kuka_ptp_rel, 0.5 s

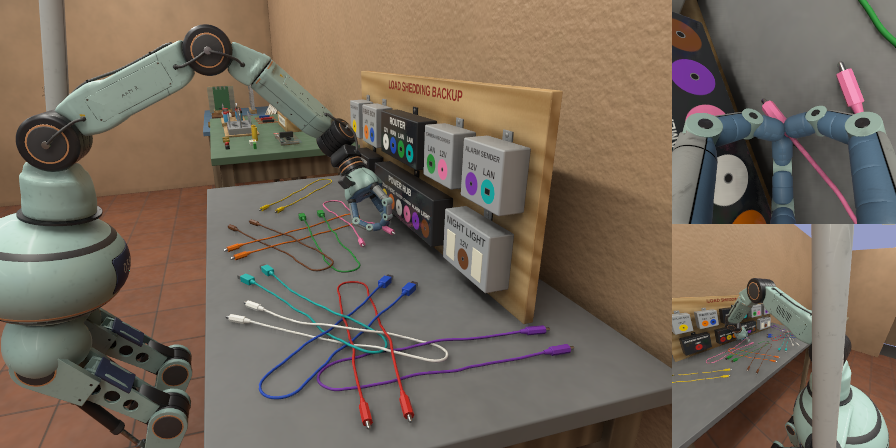R joints 1 48 76 -60 44 -70, 645 -168 33, 27 -61 -74, -30 68 -67, 3, tips 0 -8 131, 9 4 133, -10 4 132. Torso joints 223. Base. Camera 302 -1107 424, 22 91 -35, 97 -25 -4

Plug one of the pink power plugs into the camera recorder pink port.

PTP_REL {A1 1.66, A2 -5.90, A3 6.35, A4 -2.86, A5 -4.47, A6 -0.44}
GRIP(0.0)
SET_thumb({thumb_x 0.0, thumb_y 4.7, thumb_z -2.7})
SET_index({index_x -6.0, index_y -3.0, index_z -4.5})
SET_middle({middle_x 5.9, middle_y -3.4, middle_z -3.7})
